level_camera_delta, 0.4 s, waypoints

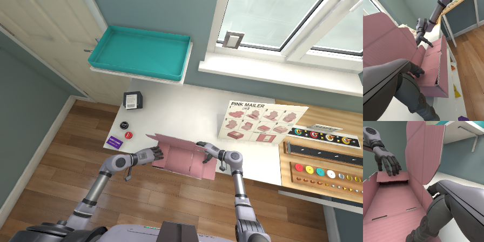R 114 837 93, -59 79 -16, -56 -25 79, 96, tips 19 -12 122, 25 98 126, 5 106 125, -16 106 122, -40 102 103. L -174 796 57, 10 99 4, -94 11 -33, 96, tips 15 12 123, 26 -105 125, 5 -106 125, -16 -106 122, -40 -102 103. Base. Head 7 69. Camera 1644, 0 93 36, 100 0 0

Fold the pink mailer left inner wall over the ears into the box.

R499507499505498501488t483507500i499495501m500500500r500500500l500501500 L495502513498526499493t500494502i500506501m500507501r501508499l501503502
